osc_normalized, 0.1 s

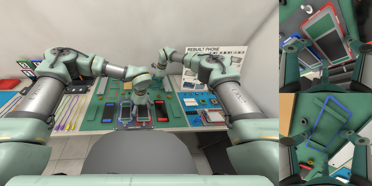R 648 -137 17, -1 7 -100, 4 -100 -7, 88, tips 0 -52 147, 45 26 147, -45 26 147. L 411 -1 34, -1 2 -100, 2 -100 -2, 88, tips 0 62 146, 39 -25 146, -40 -24 146. Base. Head 0 48. Camera 105 0 517, 67 0 -75, 0 -100 0

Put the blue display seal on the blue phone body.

[0.000, 0.000, 0.000, 0.000, 0.000, 0.000, -0.25, 0.000, 0.000, 0.000, 0.000, 0.000, 0.000, 0.000, 0.000, 0.000, -0.001, -0.004, -0.012, 0.000, 0.000, 0.000, -0.02, 0.000, 0.000, 0.000, 0.000, 0.000, 0.000, 0.000, 0.000, 0.000, 0.000, 0.000, 0.000, 0.000, 0.000]
